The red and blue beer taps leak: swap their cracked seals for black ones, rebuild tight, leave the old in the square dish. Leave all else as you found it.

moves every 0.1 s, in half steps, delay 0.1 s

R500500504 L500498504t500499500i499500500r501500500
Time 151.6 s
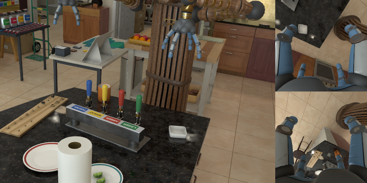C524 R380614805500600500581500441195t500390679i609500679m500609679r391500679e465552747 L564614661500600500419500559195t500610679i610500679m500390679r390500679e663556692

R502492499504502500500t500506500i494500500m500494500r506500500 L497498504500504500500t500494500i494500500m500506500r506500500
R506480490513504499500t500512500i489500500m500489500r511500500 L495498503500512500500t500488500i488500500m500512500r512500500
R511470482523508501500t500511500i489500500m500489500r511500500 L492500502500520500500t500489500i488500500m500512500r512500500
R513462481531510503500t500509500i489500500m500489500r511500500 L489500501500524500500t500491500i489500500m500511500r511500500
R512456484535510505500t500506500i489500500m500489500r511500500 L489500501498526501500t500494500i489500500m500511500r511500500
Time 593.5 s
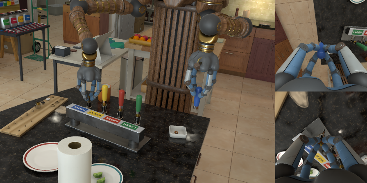C524 R445678629501600500597499477014t500484677i517501678m499517678r483499678e415577726 L570625549500600500406500466022t500521678i520500679m500479679r479500678e629570635

R501496504500406500500t499512493 Lt499489494
R501494504500406500500t499512494 Lt499489494
R499494504498406501500 Lt499489494
R499496504498406501500 Lt499489494
R499496503500406500500 Lt499489494
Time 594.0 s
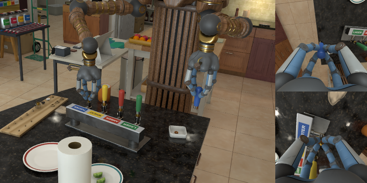C524 R445677629500600500578500563014t500484678i516500678m499517678r483499678e414578727 L570625549500600500406500466022t500521678i520500679m500479679r479500678e629569635

R499496503500406500500 Lt499489494
R501496502500406500500 Lt499489494
R501494502500406500500t499512493 Lt499489494
R501494504500406500500 Lt499489494
R499496504498406501500 Lt499489494
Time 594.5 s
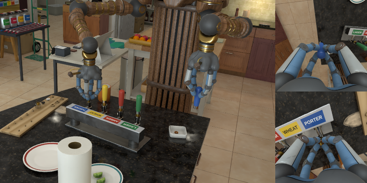C524 R445676629500600500499500600014t500484678i516500678m499517678r483499678e414579727 L570625549500600500406500466022t500521678i520500679m500479679r479500678e629569635

R499496504498406501500 Lt499489494
R499496504500408500500 Lt499489494
R499496503502408499500 Lt499489494
R501496502500406500500t499512493i483499490m502482489 Lt499489495
R501496502500406500500t499512493 Lt499489495
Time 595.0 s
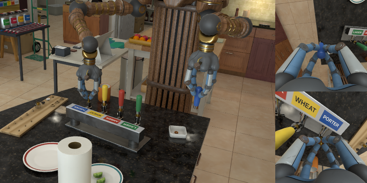C524 R445676629500600500421500562014t500484678i516500678m499517678r483499678e414580727 L570625549500600500406500466022t500521678i520500679m500479679r479500678e629569635

R499496504500406500500t499512493 Lt499489494
R499496504500406500500t499512493m501482489 Lt499489494
R499494503500406500500t499512493r518501490 Lt499489494
R501494502500406500500t499512493 Lt499489494
R501496502500406500500t499512493m500482489 Lt499489494
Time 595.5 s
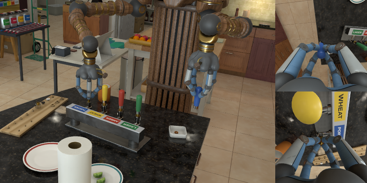C524 R445675629500600500403500476014t500483678i517499678m500517678r483500678e414580727 L570625549500600500406500466022t500521678i520501679m500479678r478500678e629569635

R499496504500406500500t499512493 Lt499489494
R499496504500406500500t499512492e504516494 Lt499489494
R499496503500406500500t499512492i482500490 Lt499489494
R499496503500408500500t499512492r518500489 Lt499489494
R499496503500438500500t499512493 Lt499489494
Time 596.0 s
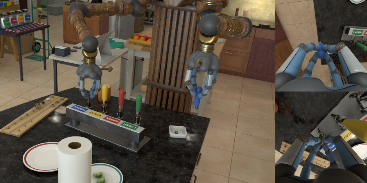C524 R445674629500600500459500409014t500483677i517499678m500517678r483500678e413582728 L570625549500600500406500466022t500521678i520501679m500479678r478500678e629570635

R501496504500476500500t499512493 Lt499489494
Rt499511494i484500491m501483490r516500491 Lt499489494
Rt499508496i488500494m501488493r512500494 Lt499489494
Rt499508496 Lt499489494
R499506503t499509495m500488493 Lt498489494
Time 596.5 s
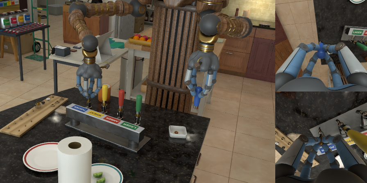C524 R445674629500600500486500401014t500483678i517499678m500517678r483500678e413582728 L570625549500600500406500466022t500521678i520501679m500479678r478500678e629570635

R499516503500502500500t499509495 Lt498489494
R501514502500532500500 Lt498489494
R501504502500570500500t499509495 Lt498489494
R501496504500590500500t499509495i486501492m500487492r513500492 Lt498489494
R499496504500594500500t499511494i484501491m500485491r515500491 Lt498489494
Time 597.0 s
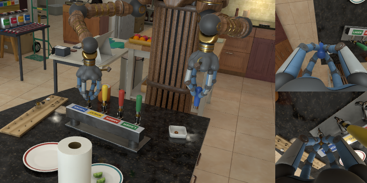C524 R445677629500600500460500408014t500483678i517499679m500517678r483500678e414583727 L570625549500600500406500466022t500521678i520501679m500479678r478500678e629570635

R499496504500594500500t499513493i482501489m499482490r518500490 Lt498489494m500516491
R499494504498594501500t499513493i481501489m499482490 Lt498489494
R501494502498594501500t499513493 Lt498489494
R499496503500594500500t499512493m499482489r518499490 Lt498489494
R499496503500594500500 Lt498489494
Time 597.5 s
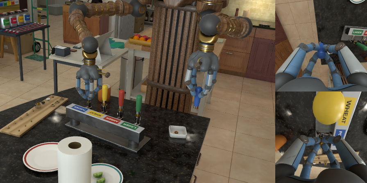C524 R445676629500600500403500474014t500484678i517499678m501517678r484500678e414582727 L570625549500600500406500466022t500521678i520501679m500479678r479500678e629570635

R499494504500594500500 Lt499489494
R501494504498594501500 Lt499489494m499516491
R501496502498594501500 Lt499489494
R499496503500592500500 Lt499489494
R499496504500594500500 Lt499489494
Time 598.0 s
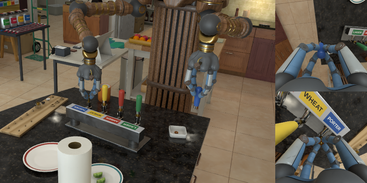C524 R445675629500600500420500560014t500484678i517499678m500517678r484500678e414580727 L570625549500600500406500466022t500521678i520501679m500479678r479500678e629570635

R499496504500594500500e504510494 Lt499489494
R499496503498594501500 Lt499489494
R499496503498594501500 Lt499489494
R501494504500594500500 Lt499489494
R501494504500594500500t499512493i482502489r518499489 Lt499489494
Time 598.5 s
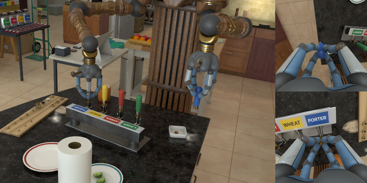C524 R445675629500600500497500600014t500484678i517499678m500517678r484500678e414579727 L570625549500600500406500466022t500521678i520501679m500479678r479500678e629570635

R499494503500594500500 Lt499489494
R499496503500594500500 Lt499489494
R499496504500594500500 Lt499489494
R501496504500594500500 Lt499489494
R501496504500594500500 Lt499489494
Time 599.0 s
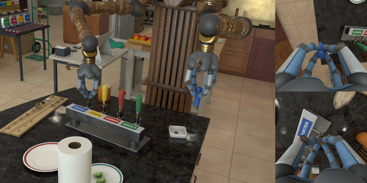C524 R445674629500600500577500564014t500484678i517500678m500517678r483500678e414577727 L570625549500600500406500466022t500521678i520501679m500479678r479500678e629570635

R499494503500594500500 Lt499489494
R499494503500594500500 Lt499489494
R499496503500594500500 Lt499489494
R501496504500594500500 Lt499489494
R501496504500594500500e517468482 Lt499489494
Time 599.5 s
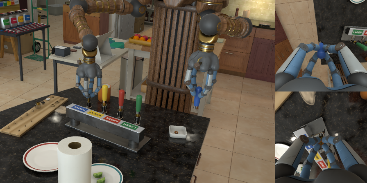C524 R445673629500600500598500479014t500484678i517500678m500517678r484500678e415575726 L570625549500600500406500466022t500521678i520501679m500479678r479500678e629570635

R501494502500588500500e531432473 Lt499489494
R499494503500558500500e528448476 Lt499489494
Lt499489494
R499498504500502500500t499510494i484501491m500485491r516499491 Lt499489494
Rt499508496i488501494m500488494r513499493 Lt499489494
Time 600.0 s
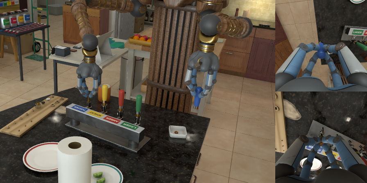C524 R445673629500600500567500426014t500484678i517500678m500517678r484500678e418563724 L570625549500600500406500466022t500521678i520501679m500479678r479500678e629570635

R499498503500500500500t499508496 Lt499489494
R499508503t499508495i488500493 Lt499488494
R501516504500496500500t499508495 Lt499488494
R501512504498464501500e495538497 Lt499489494
R499502503498426501500e485556507 Lt499488494
